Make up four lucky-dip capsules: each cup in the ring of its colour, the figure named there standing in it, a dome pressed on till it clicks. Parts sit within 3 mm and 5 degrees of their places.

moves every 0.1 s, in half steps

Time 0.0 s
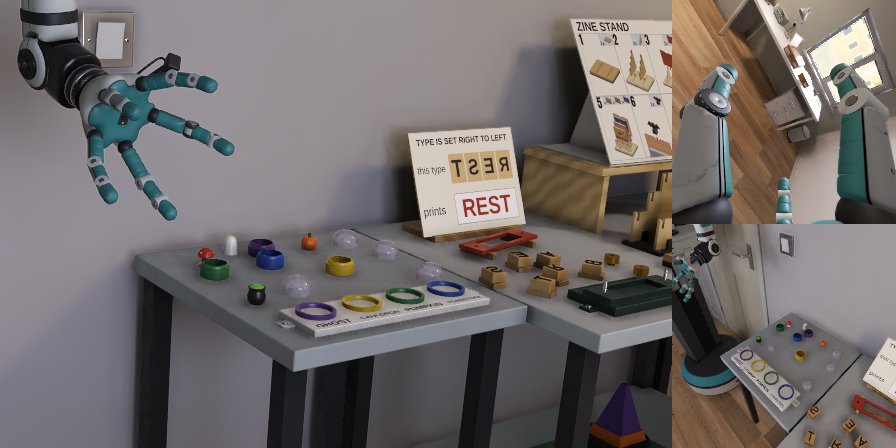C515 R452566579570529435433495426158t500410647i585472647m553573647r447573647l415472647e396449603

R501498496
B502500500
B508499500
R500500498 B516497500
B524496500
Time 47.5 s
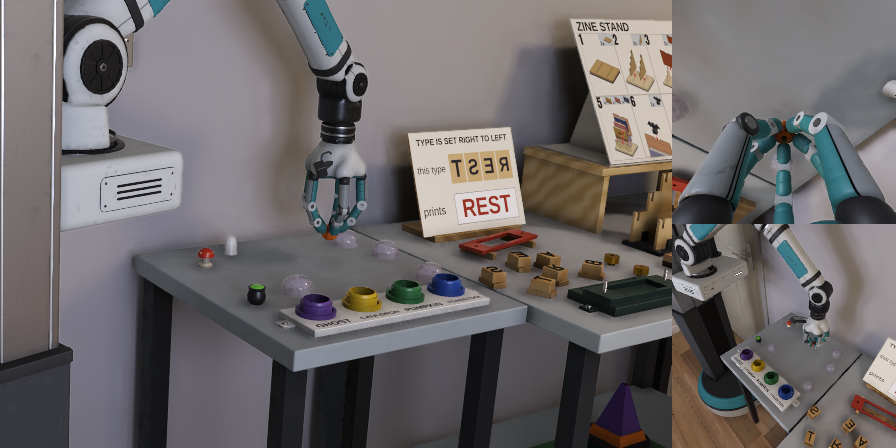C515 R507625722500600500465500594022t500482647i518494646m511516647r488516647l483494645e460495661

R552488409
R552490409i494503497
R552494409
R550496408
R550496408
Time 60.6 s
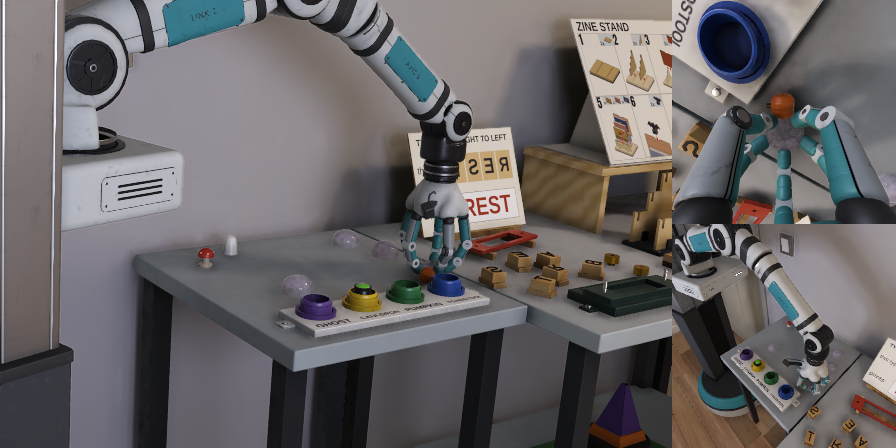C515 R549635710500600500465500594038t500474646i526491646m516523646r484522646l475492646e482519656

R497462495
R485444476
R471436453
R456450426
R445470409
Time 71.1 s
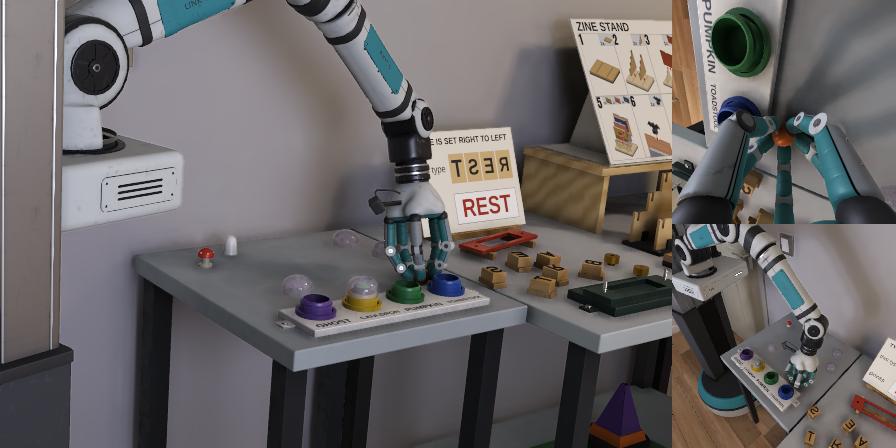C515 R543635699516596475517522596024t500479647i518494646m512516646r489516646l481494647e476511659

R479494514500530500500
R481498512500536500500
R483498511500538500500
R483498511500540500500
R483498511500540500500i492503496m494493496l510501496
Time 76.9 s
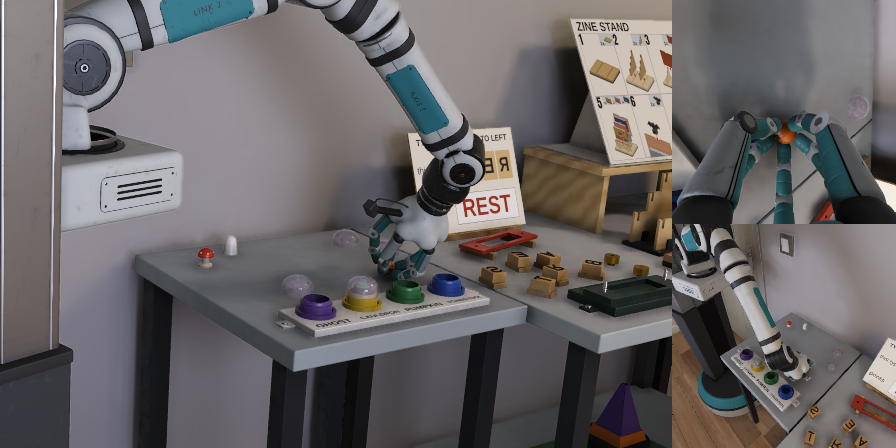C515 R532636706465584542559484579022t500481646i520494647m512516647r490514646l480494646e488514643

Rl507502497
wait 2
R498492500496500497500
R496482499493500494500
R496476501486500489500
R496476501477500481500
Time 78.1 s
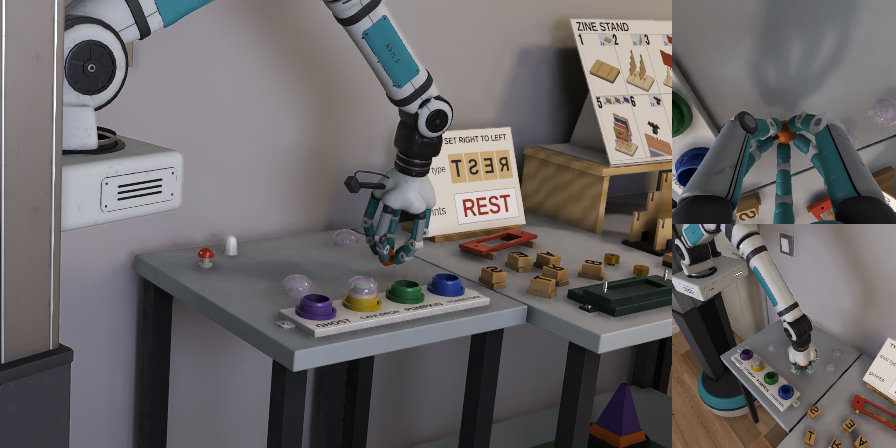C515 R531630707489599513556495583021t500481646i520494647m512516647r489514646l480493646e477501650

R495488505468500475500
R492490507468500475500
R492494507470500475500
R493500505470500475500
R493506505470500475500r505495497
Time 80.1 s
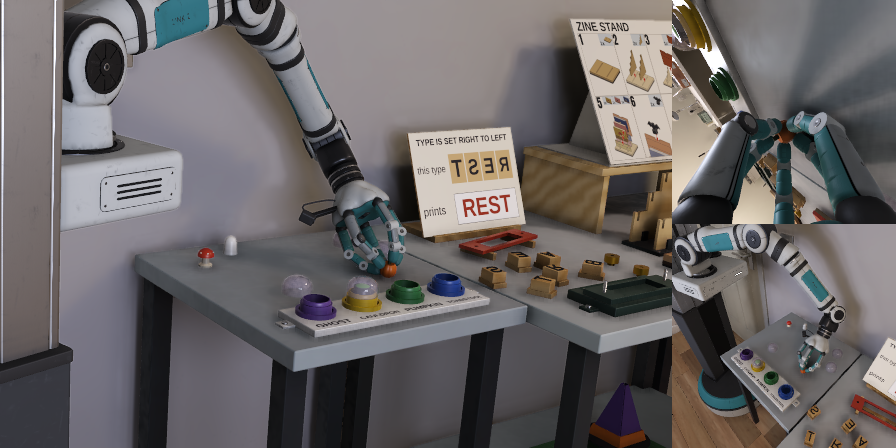C515 R530635709545570445561521576020t500482646i518494647m512515646r490514646l480494646e461525676

Rt500501499i498501499m499499499r501499499l502501499
Rt500499500i501500500m501500500r500501500l500499500
Rm501501500l500499500
Rt500499500i501500500r500501500l499499500
Rt500499500i501499500m501501500r499501500
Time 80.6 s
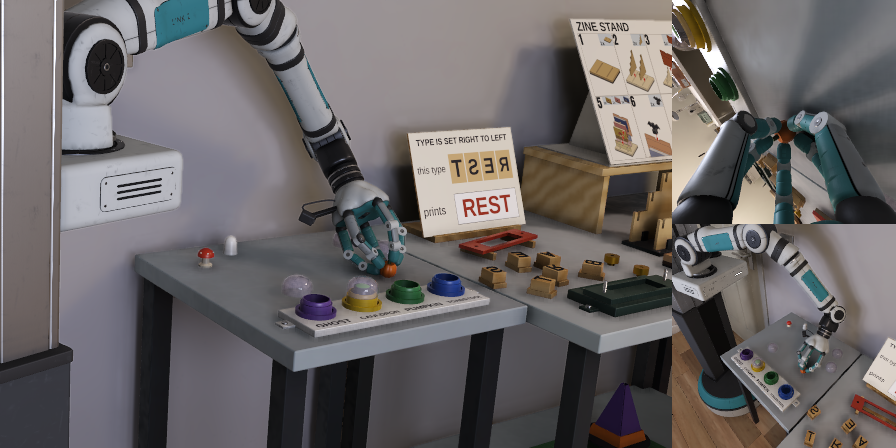C515 R530635709545570445561521576023t500481646i520493647m513516647r489515647l479493646e461525676

Rt500496500i504499500m502503500r498503500l497499500
Rt500493500i506498500m503504500r496506500l495498500
Ri507498500m503505500l494498500
Ri508498501m503506501l497499500
Rm503506501r499501500l500501500
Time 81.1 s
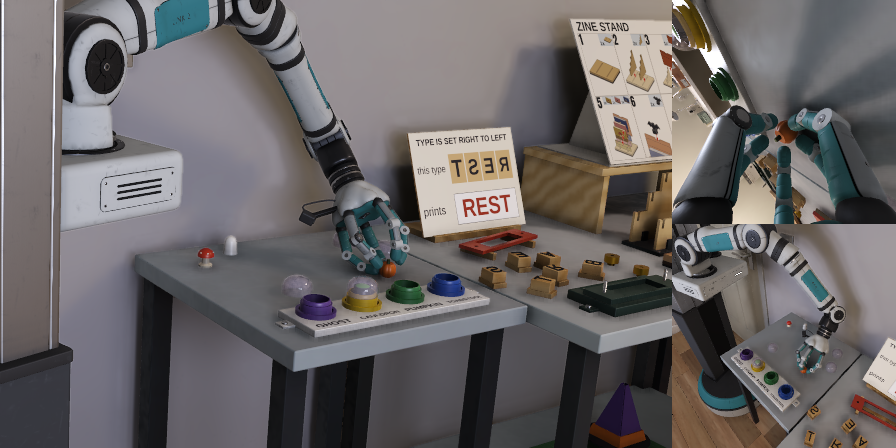C515 R530635709545570445561521576034t500474646i522492645m514519645r485521647l473491646e461525676

Rt500500501i507499502m504505502l502501500
Ri507499502m504505502
hold
R498502500i507499502
Rm504505503
R498500500i507500503m505504503
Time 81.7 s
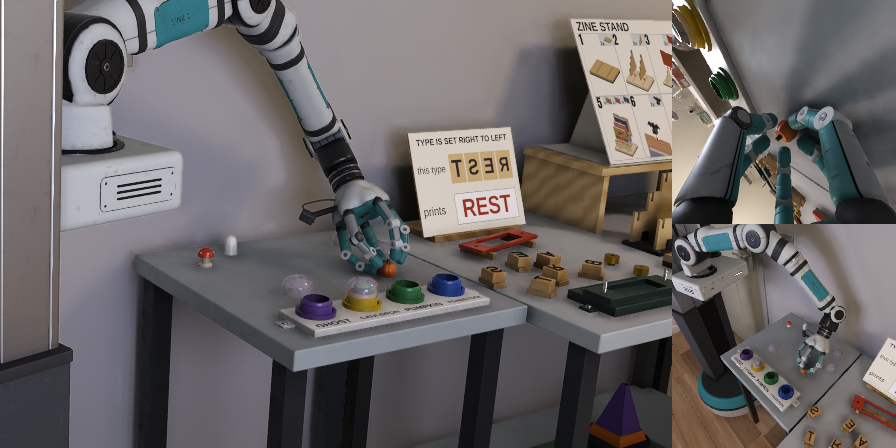C515 R530635709545571445561521576035t500474647i523491645m514521646r485521647l475492646e461525676

R496500501i508501503m505504503
R493498505
hold
Rm505503502
Ri506501502
Rm505502501
R498500500t500498500i507501502m506503501r499502500l499500501
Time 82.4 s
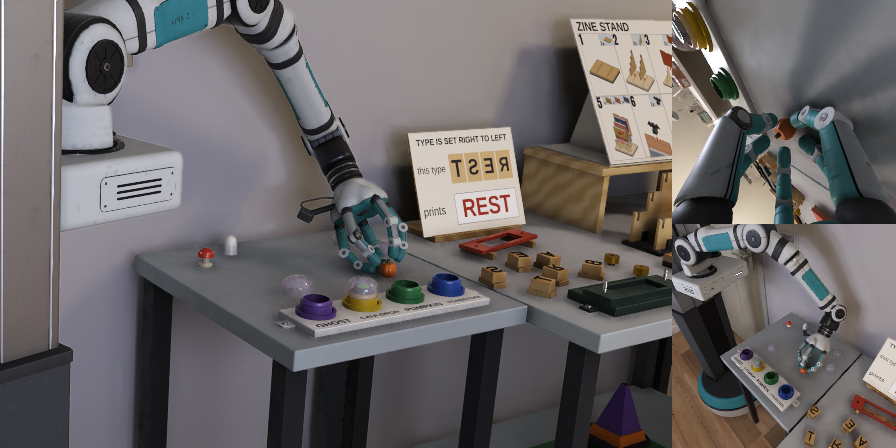C515 R529635710545570445561521576037t500474647i526491647m516523647r485521647l475492646e460525677

R493492505t500495500i511499502m508506501r497504500l495499501
R488480510502500502500t500492500i515498501m510510500r495507500l492497500
R488470510509500506500t500490500i518496500m511513499r494509500l490497500
R492464507516500512500t500492500i509496499m504507499r494508500l491497500
R498466502523500519500i500498499m499501499r496505500
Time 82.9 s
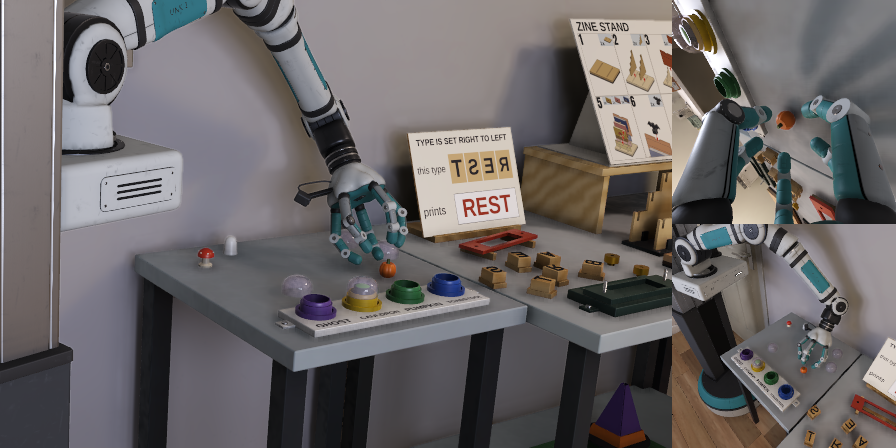C515 R526630712542575449560519578061t500463647i542489648m527534647r479529646l466489647e459518675

R503474496526500522500i495499499
R506478491528500524500
R506480489528500524500m498499500
R509482488528500522500m499499500
R509486486528500522500
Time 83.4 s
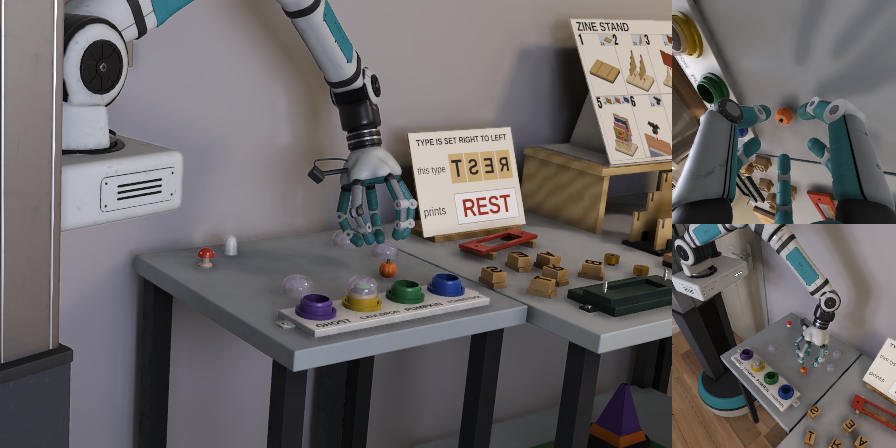C515 R527624711523593473556510582062t500462647i538488647m523532646r477532647l463488647e463504665

R512486484528500522500
R512488484528500522500
R512490482526500522500
R514490482524500521500
R512492484519500516500
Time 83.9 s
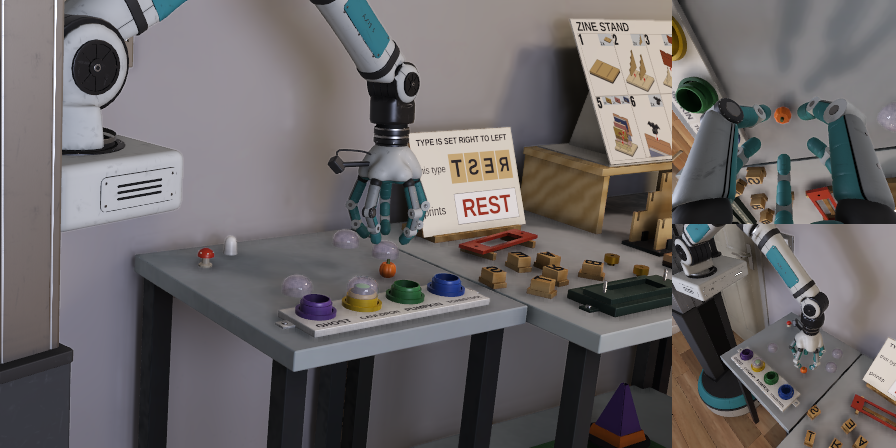C515 R530622708505600494555502583062t500462647i538488647m523532646r477532647l463488647e469497655

R509494488514500511500
R504496493
hold
hold
hold
hold
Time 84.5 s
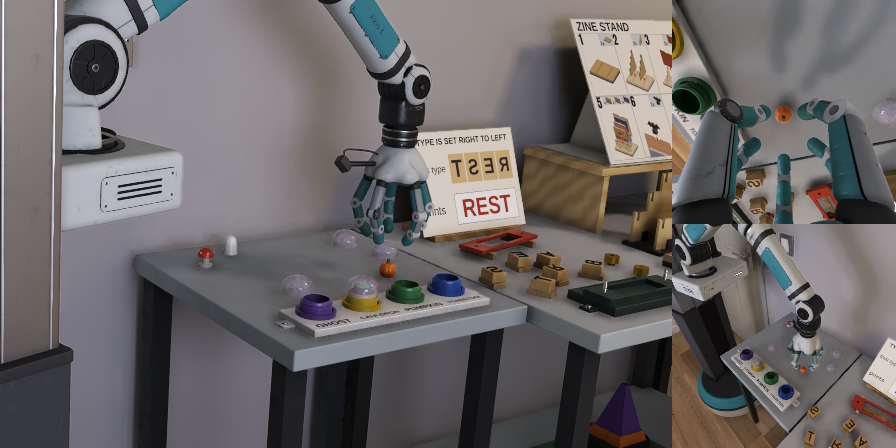C515 R531622707500600500555500583062t500462647i538488647m523532646r477532647l463488647e471497653

R499514496t500504500i497501500m498498500r502497500l504501500
R499530496t500508500i493502500m496495500r504495500l507502500
R499548496t500511500i490503500m494492500r506492500l510503500
R500558498t500506500i495502500m497496500r503496500l506502500
R500548498t500506500i495502500m497496500r503496500l506502500
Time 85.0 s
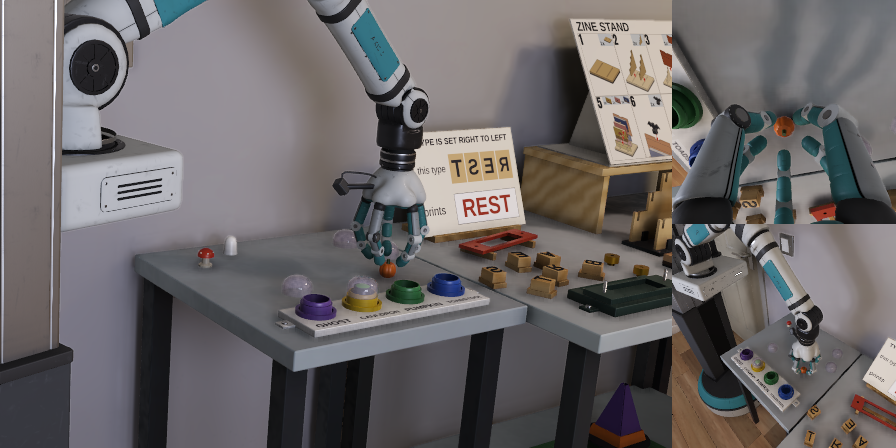C515 R531633707500600499555500583045t500472647i530490647m518525646r482525647l471491647e473502655

R498530498t500506500i495502500m497496500r503496500l506502500
R498512498t500506500r503496500l506502500
Rt500506500i495502500m497496500r503496500l506502500
Rt500506500i495502500m497496500r503496500l506502500
Rt500506500i495502500m497496500r503496500l506502500
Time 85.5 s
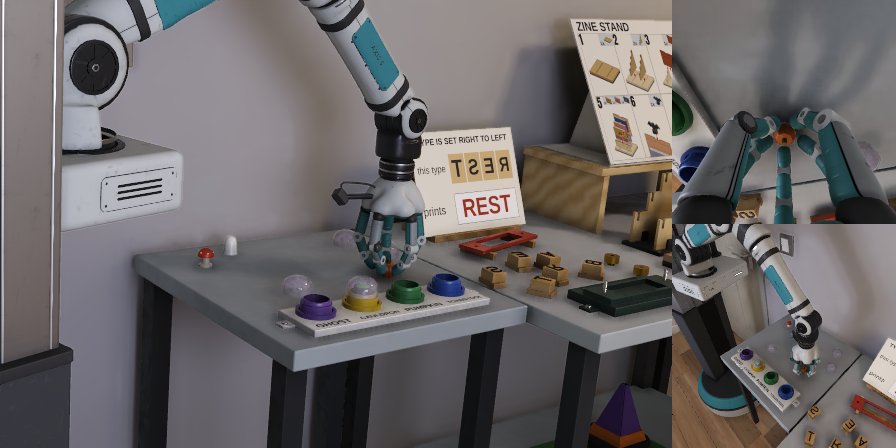C515 R531635707500600500555500583030t500481647i523493647m515520647r486520647l479493647e474505656

Rt500506499i494502500m497496500r503496500l506502499
Rt500506499i494502500m497496500r503495500l506502499
Rt500501499i494502499m500500499r500499499l502501499
Rt500502499i498500499m499498499r501498499l502501499
Rt500505497i494502496m496494496r505494496l507502496
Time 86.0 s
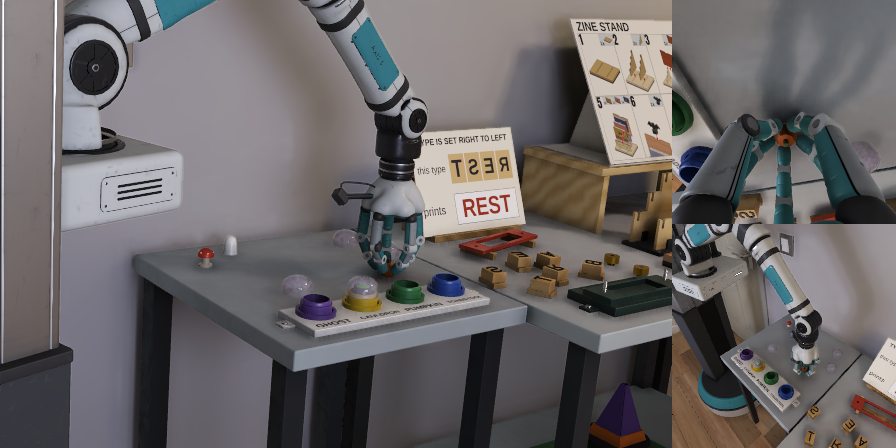C515 R531635707500600500555500583026t500483647i518494647m514519647r486519647l482494648e474505656

Rt500509496i491503495m493490495r508490495l512504494
Rt500507497m494491496r507491496l510503495
Rt500502499i497501499m498498499r502497499l503501499
Rt500499500i501500500m500501500r499501500l499500500
Rt500498500i501500500m501502500r498501500l498499500
Rt500498500i501499500r498501500l498499500
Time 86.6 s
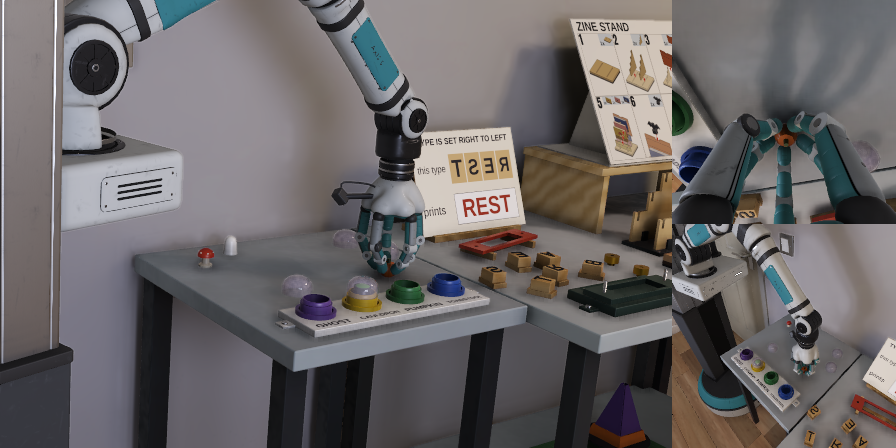C515 R531635707500600500555500583027t500482647i519494647m514519647r486519648l481494647e474505656

Rt500498500i502499500m501502500r499501500l498499500
Rt500497500i503499500m502503500r498503500l497499500
Rt500492500i506498500m504505500r497505500l494498500
Rm503504500
Ri503499500m501502500r499501500
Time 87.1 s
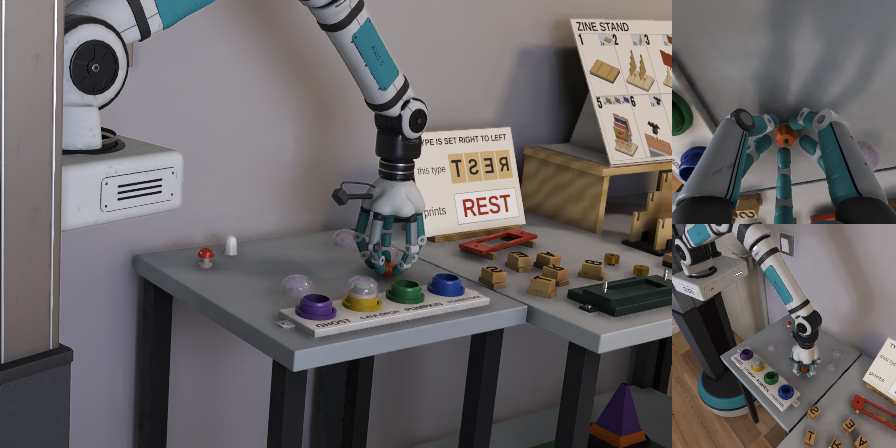C515 R531635707500600500555500583039t500475647i524492647m517524647r483523647l476492647e474505656

Rm499499500r501499500
Rr502498499l500500499
Rt500503499i498501499r502497499l503501499
R498500498t500506500i495502500m497496500r504495500l506502500
Rt500506500m497495500r503495500
Rt500505500i495501500m497495500r503495500l505502500
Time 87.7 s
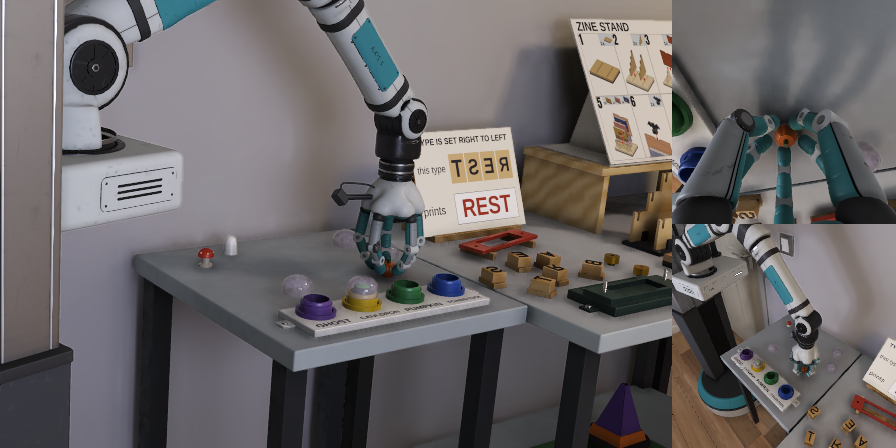C515 R531636707500600500555500583031t500478647i522493647m515521647r486519647l479493647e474505656

R500498498t500506500i495502500m496495500r504495500l506502500
Rt500506500i494502500m496495500r504495500l506502500
Rt500501499i499500499m499499499r501499499l504501499
Rt500504497i494502496m496495496r504494496l505502496
Rt500507495i489503493m493491493r507490493l510503493
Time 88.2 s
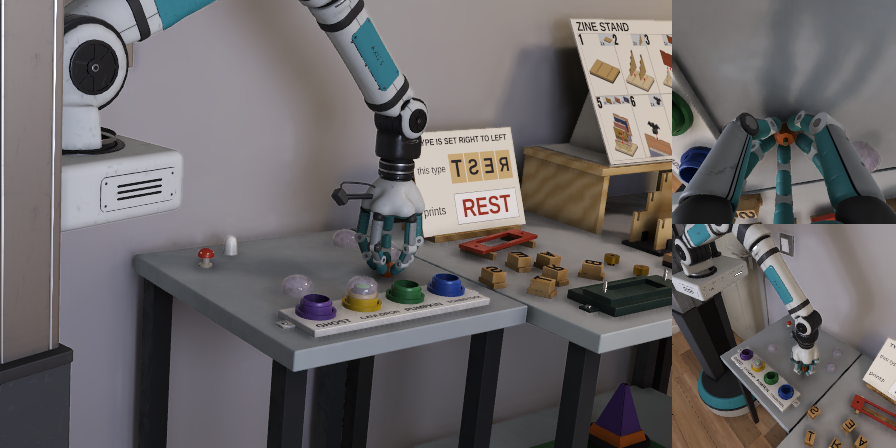C515 R531636707500600500555500583025t500481647i520494647m513518647r488517648l483494647e474505656

Rt500510495i486505493m491488493r509488492l513504493
Ri487504493l512504493
hold
hold
R499482496
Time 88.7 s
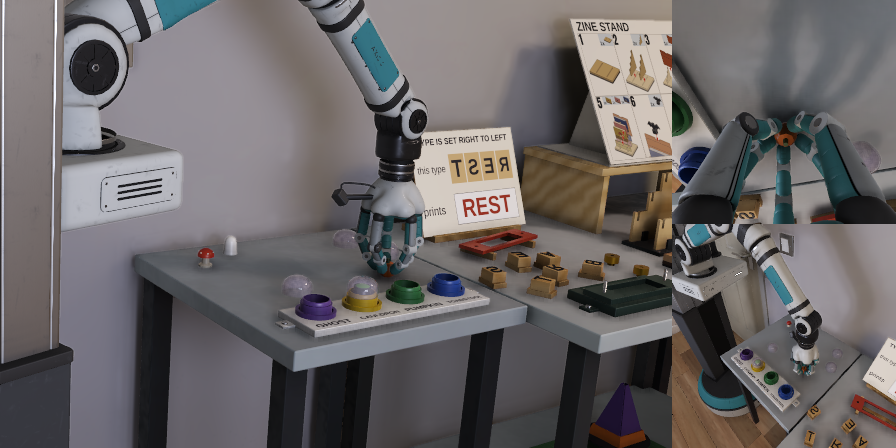C515 R531636707500600500555500583023t500482646i519494647m513517647r488516647l483494646e474505656

R500464490
R505450464
R510448435
R513460409
R513476397
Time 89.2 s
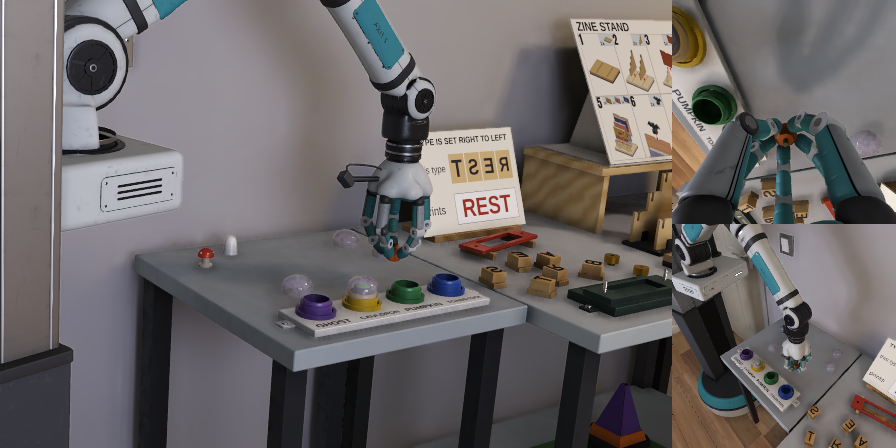C515 R532625695500600500555500583023t500482646i519494647m513517647r488516647l483494646e473494647

R514490395
R513496400
R510502420r510490493l511504494
R507502446
R503502474
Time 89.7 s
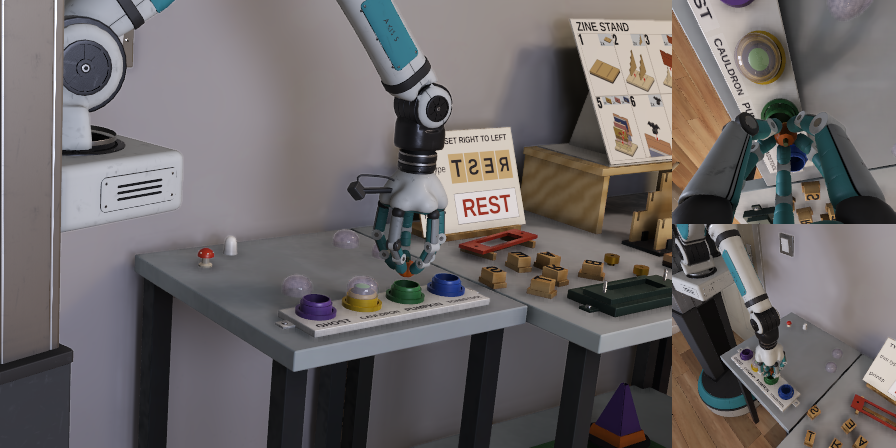C515 R536625672500600500555500583023t500482646i519494647m513517647r488516647l483495646e475488637

hold
R498498498
hold
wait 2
R498510500
R498522498
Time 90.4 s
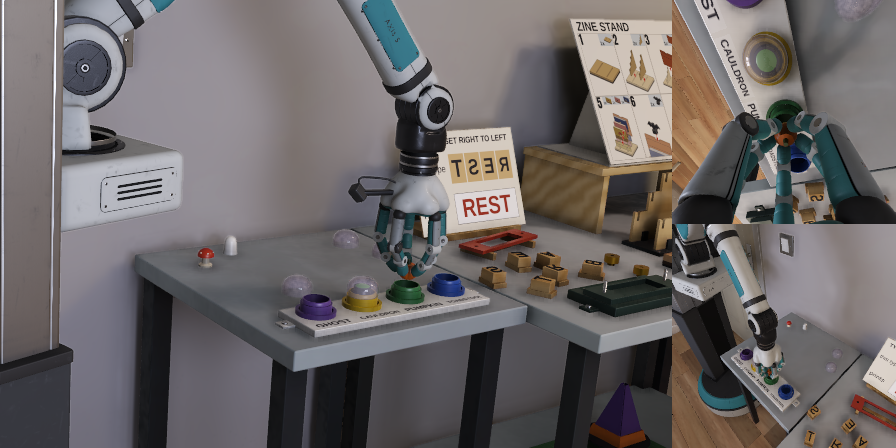C515 R536625671500600500555500583023t500482646i519494647m513517647r488516647l483495646e475488636

R498522498
R500516498t500506497i490502495m494492495r507492495l508503496
R500508500t500502499i496501499m498497499r503497499l503501499
Rt500499500i501500500m500501500r500501500l499500500
Rm500501500
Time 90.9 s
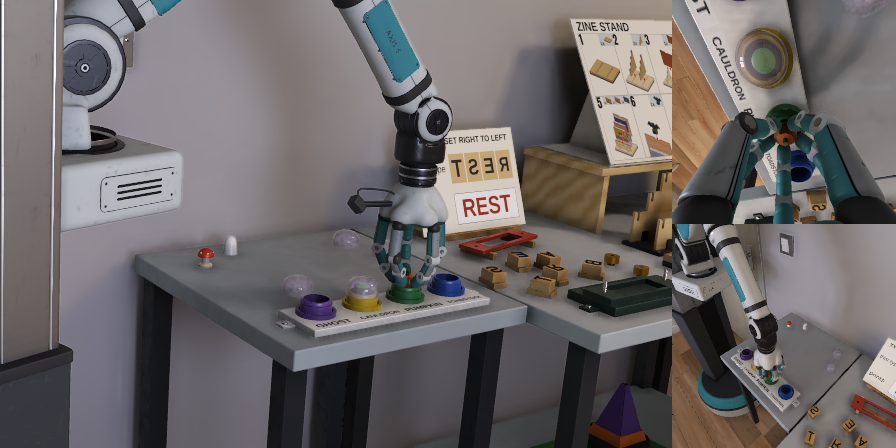C515 R536629671500600500555500583026t500481647i520493647m514518647r488517647l482494647e477491637

Rm500501500r499501500
Rt500499500i501500500m501501500r499501500l499500500
R498498498t500497500i503499500m502503500r498503500l497499500
Rt500493500i506498500m504506500r496506500l493498500
Ri506498500l494498500
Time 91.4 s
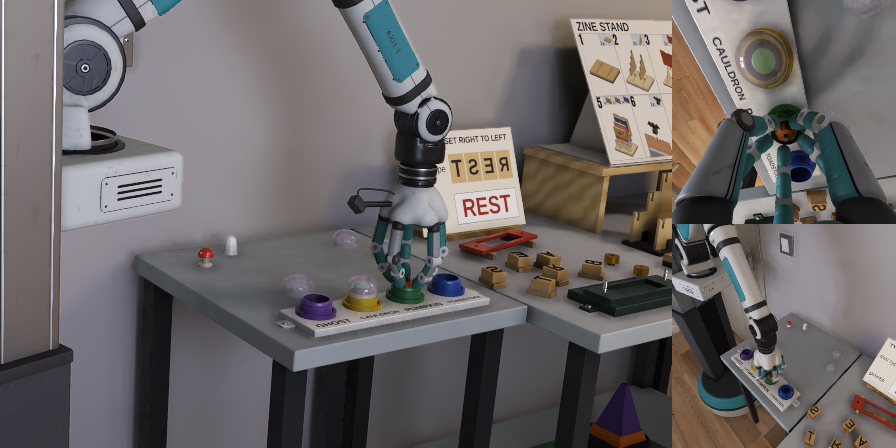C515 R536629671500600500555500583032t500477647i523493647m515520647r486519647l479493647e477491637

R498496498t500496500i503499500m501503500r499503500
Rt500499500m499500500r500500499
Ri499500500m498498500r501499500
hold
hold
R498494502t500504500i497501500m498497500r502497500l504501500
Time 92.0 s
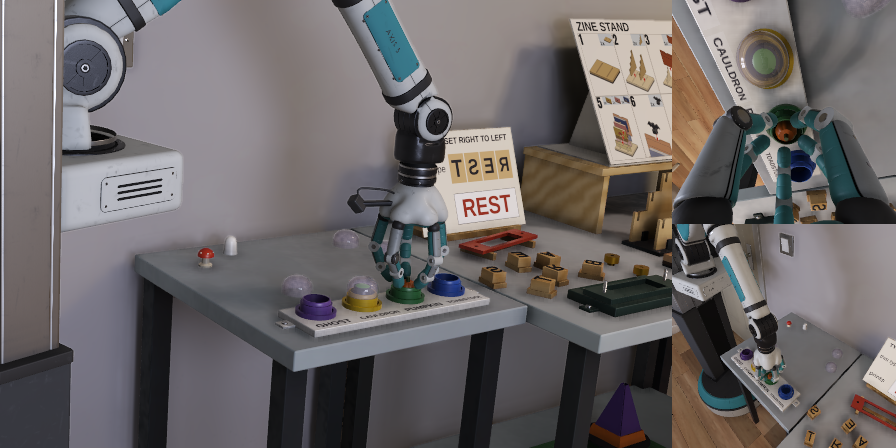C515 R536629671500600500555500583036t500474647i525492647m515521647r485521647l475492647e476490637

R497492504t500506500i495502500m497495500r503495500l505502500
Ri495502500m497495500r503495500l505502500
Rt500506500i495502500m496495500r504495500l506502500
Rt500506500i494502500m496495500r504495500l506502500
Rt500506500i494502500m496495500r504495500l506502500
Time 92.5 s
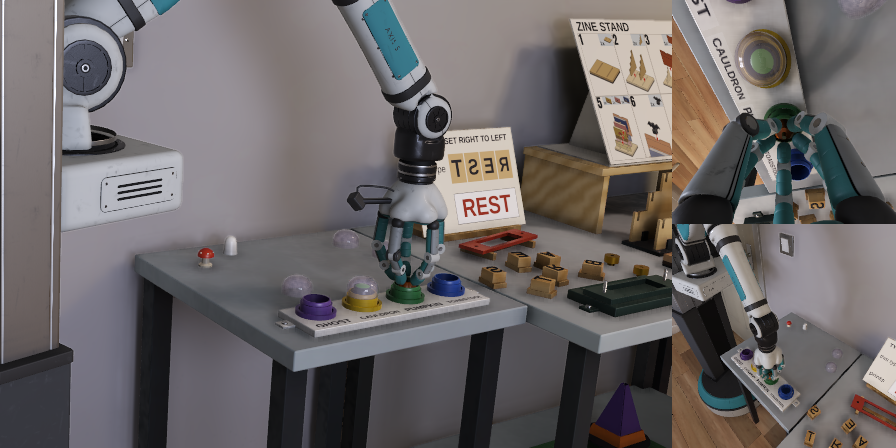C515 R536628672500600500555500583021t500482647i519494647m511515647r489515647l482494647e476490637

Rt500506499i494502499m496495499r504495499l506502499
Rt500506499i494502499m496495499r504495499l506502499
Rt500505500i494502500m496495500r504495500l506502500
Rt500504500m497496500r503496500l505501500
Rt500505500i495502500m497495500r503495500l506502500
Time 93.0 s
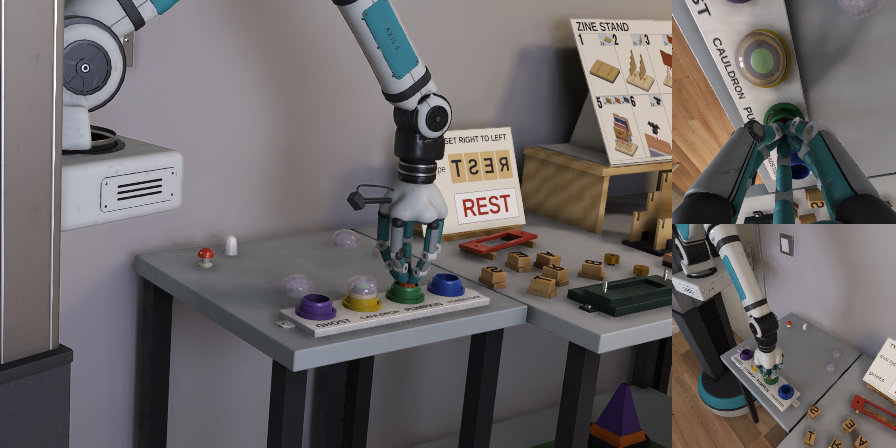C515 R536628672500600500555500583006t500489647i512496648m507509648r494509648l489496648e476490637

Rt500499500i499500499m499499500r501499500l500500499
R498498498t500495499i503499498m502503498r497504498l496499498
Rt500491499i506498498m504506498r495507498l493498498
Rt500489500i509497499m506509499r494509499l491497499
Rt500489500i511496500m507510500r493510500l489496500
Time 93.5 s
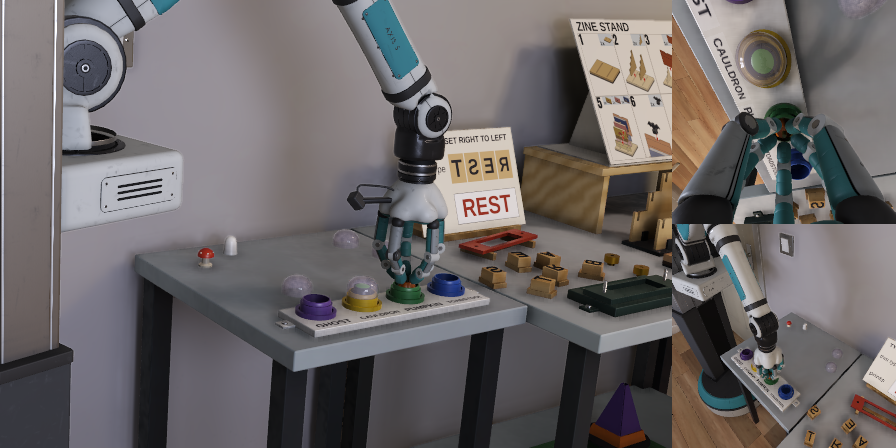C515 R536628672500600500555500583022t500480647i518494646m511515647r489515646l482494646e476490637

R498496500
hold
hold
Rt500499500m501501500
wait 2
R493484503t500497500i503499500m502503500r498503500l497499500
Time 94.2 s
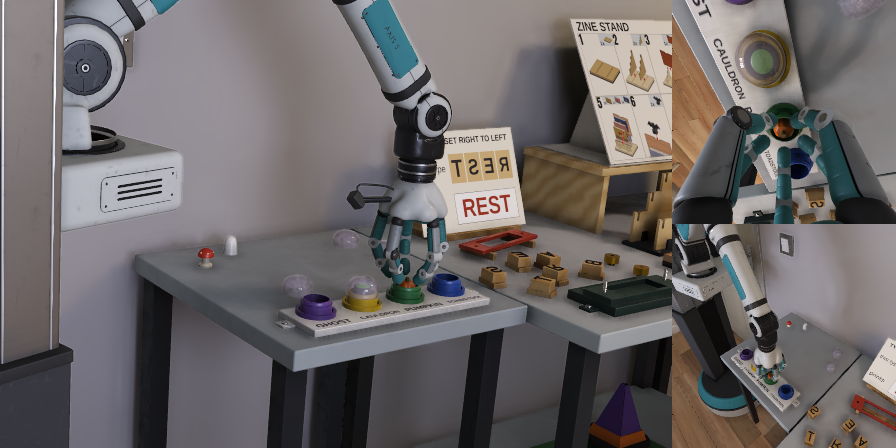C515 R535627672500600500555500583036t500474647i525492646m515521647r485521646l475492646e476490637

R484472509t500495500i505499500m503505500r496505500l495498500
R457470530i505499500r497504500
R429476548l497499500
R412484561m501501500
R409490565
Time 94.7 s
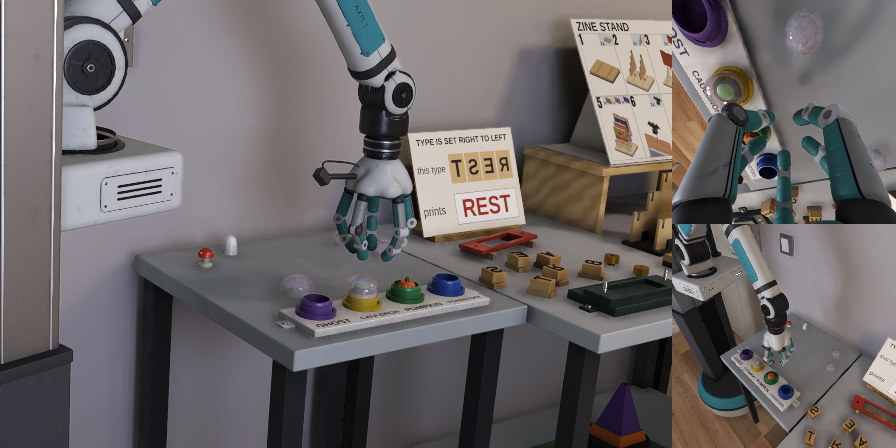C515 R520622683501600500555500583046t500469647i530491646m518525647r482525646l470490646e467483640

R409492565502500500500
R407494562
R407496562
R409496565
R409496565502500500500
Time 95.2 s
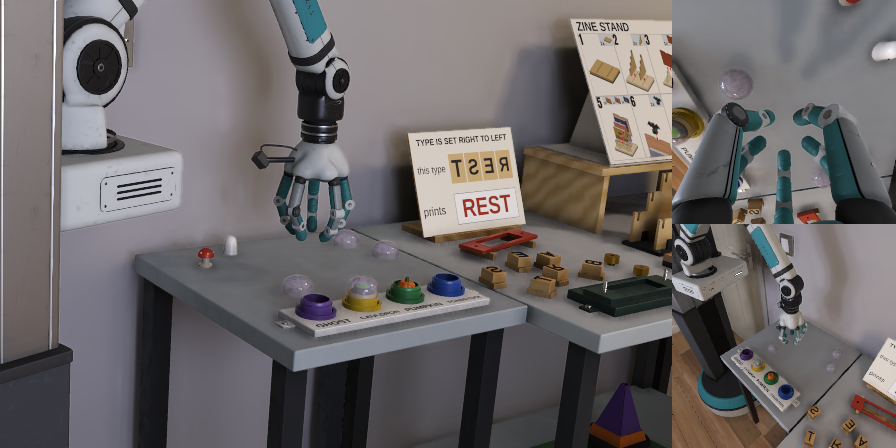C515 R498621699501600500555500583046t500469647i530490646m518525647r482525646l470490646e455480649

R409496565
R407498562
R409500563
R412500561
R416502558
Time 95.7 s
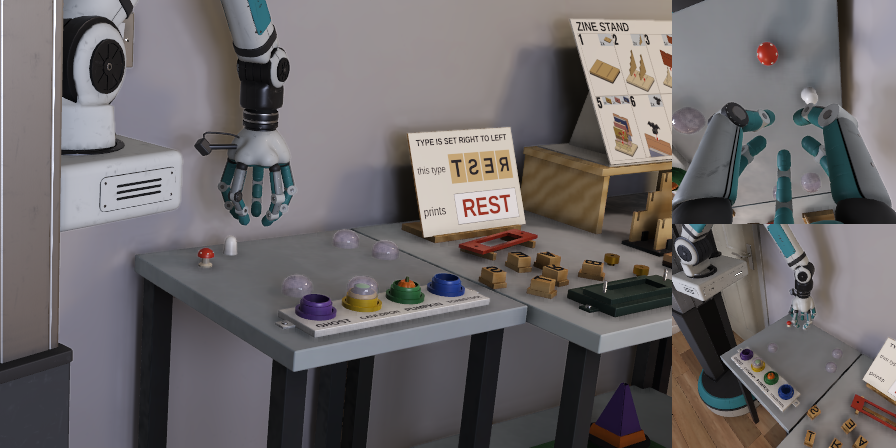C515 R471621719501600500555499583046t500469647i530490646m518525647r482525646l470490646e443481657

R433504545
R457504530
R479500512
R493498503502500500500
R500498498
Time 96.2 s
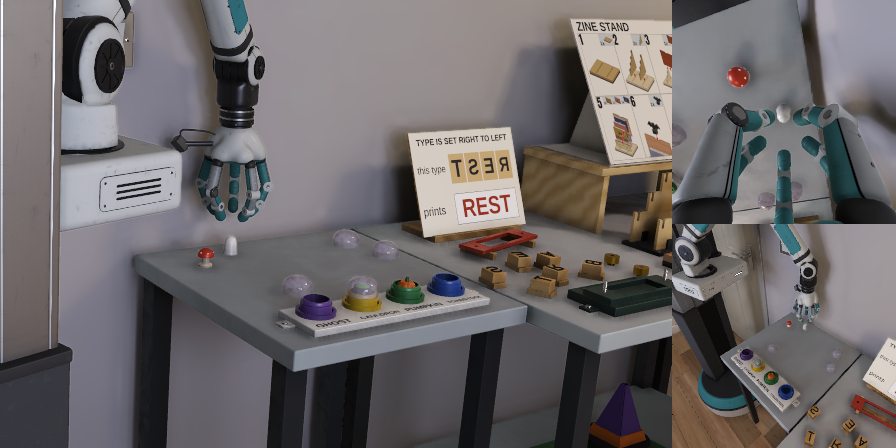C515 R463622725501600501555499583046t500469647i530490646m518525647r482525646l470490646e438482661

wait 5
R501498496
hold
hold
hold
R501510496t500504500i497501500m498497500r502498500l503501500
R501524496t500505500i496501500m497496500r503496500l504502500
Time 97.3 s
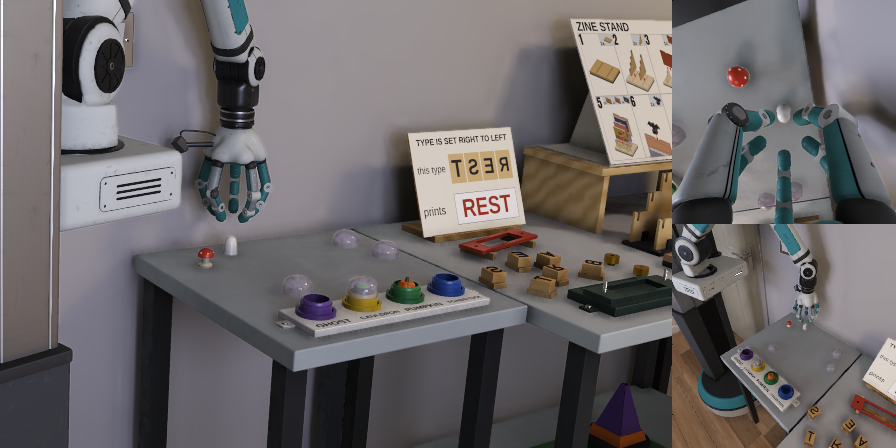C515 R463623724501600501555498583045t500470647i529491646m518525647r482525646l471490646e439483661

R501540496t500505500i496501500m497496500l504502500
R501546496t500505500i495501500m497496500r503496500l505502500
R500540498t500505500i495501500m497496500r503496500l505501500
R500526498t500505500i495502500m497496500r503496500l505501500
Rt500505500i495502500m497496500r503496500l505502500
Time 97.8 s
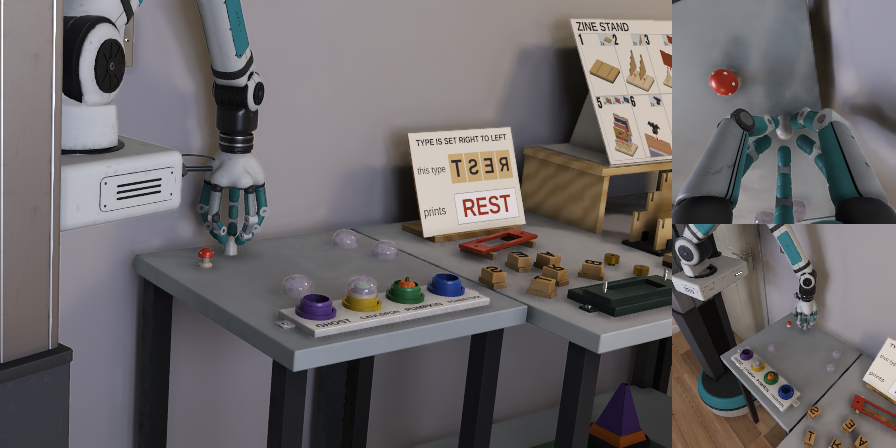C515 R463632724501600501555499583032t500477647i523492647m514520647r486520647l477492647e440489666

Rt500505500i495502500m497496500r503496500l505502500
R499498496t500505500i495502500m497495500r503496500l505502500
Rt500505500i495502500m497495500r503496500l505502500
Rt500505500i495502500m497495500r503496500l505502500
Rt500505500i495502500m496495500r503496500l505502500
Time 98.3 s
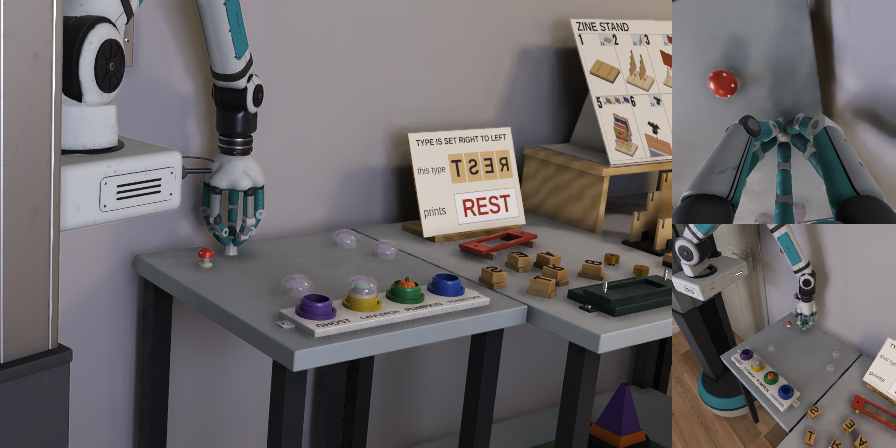C515 R463633724501600501555498583017t500485647i517495647m510514647r490514647l484495647e440489666

Rt500501500i494502500m499499500r503495500l506502500
Rt500500499i499500499r500499499l504501499
R500496498t500506497i493502496m495493495r504494496l506502496
R501484496t500511494i488504492m491487491r507490492l511503492
R504466489t500510495m491488492
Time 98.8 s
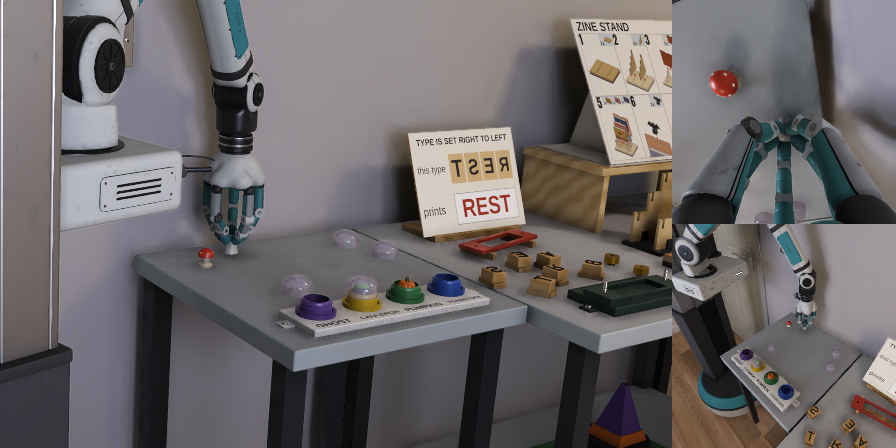C515 R463633724501600501555499583014t500486647i515496647m509513647r491512647l487496647e440488666

R518456461502504500500m492489493r507491494
R533454431502510500500l510503494
R543464411500518500500
R547478402498524500500t500509495i488504493m492488493r507491494l511504494
R550488398500528500500m493489493l510503494
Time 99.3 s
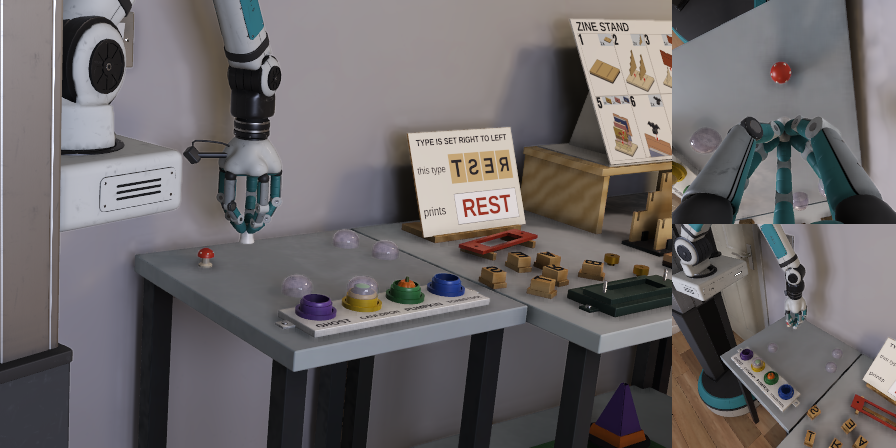C515 R471623707501600502565498576012t500487647i514496647m509512647r492512646l487496646e443477653

R550490398500530500500
R548492396500532500500t500509496i489503494
R548494396498532500500t500509495i488504493m492488492l511504494
R548496398498532500500t500510495i486504492m491487492r508490493l512504493
R550496398498534500500t500511494i485505491m490486491r509488492l514504492
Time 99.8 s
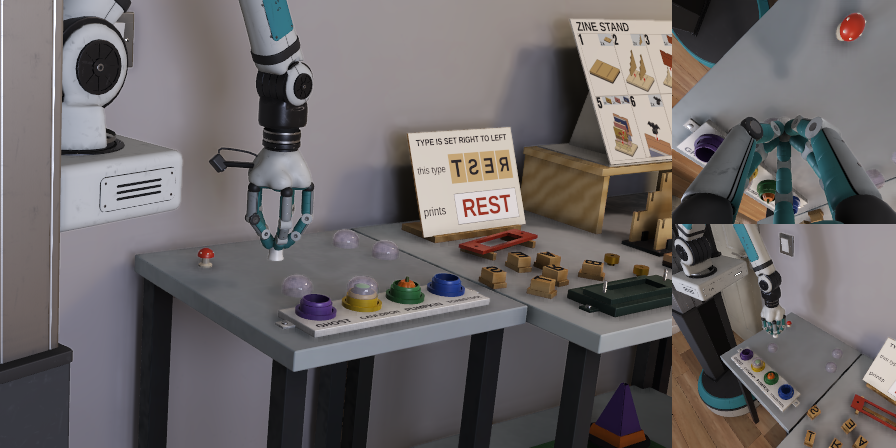C515 R483621682501600502582498557012t500487647i514496647m509512647r492512646l487496646e449471639

R550496396500532500500t500512493i484505490m490485490r509488491l515505491
R548498398500530500500
R546500399498528500500
R544502405498524500500
R536502426498516500500
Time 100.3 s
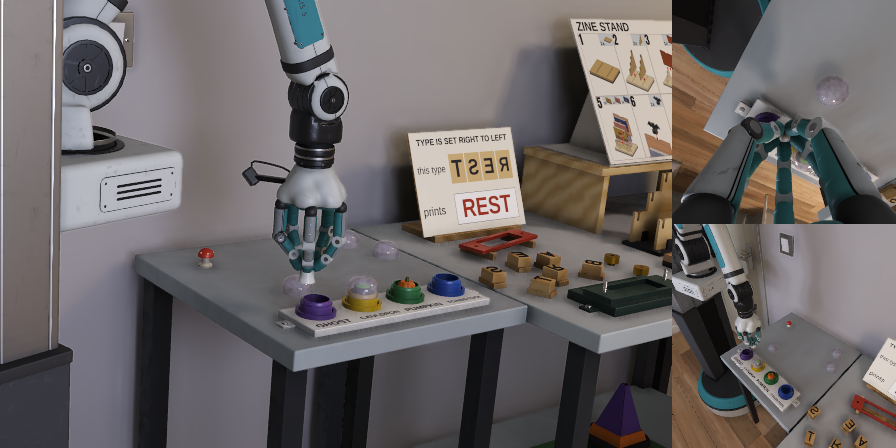C515 R497621653501600501595499530012t500487647i514496647m509512647r492512646l487496646e455469626

R525502450498510498500
R512502474
Rt500508496i489503494m493489493r507492495l510503495
hold
R500498500
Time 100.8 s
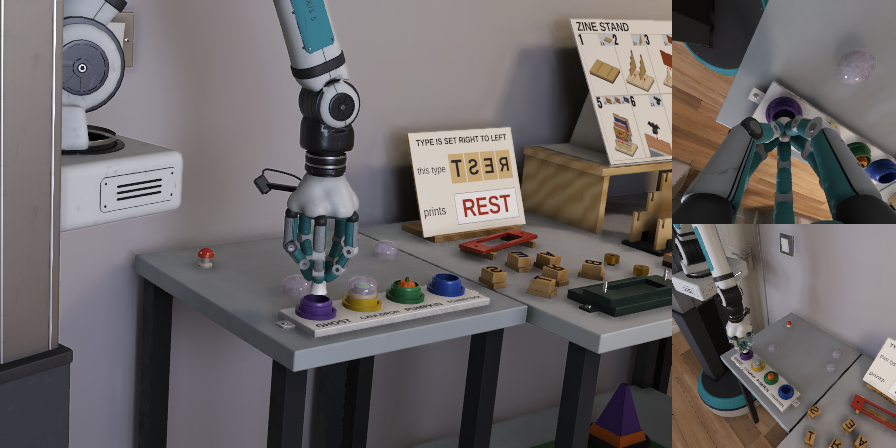C515 R500622646502600501597498525012t500487647i514496647m509512647r492512647l487496647e457469624

hold
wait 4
R498498500
hold
hold
hold
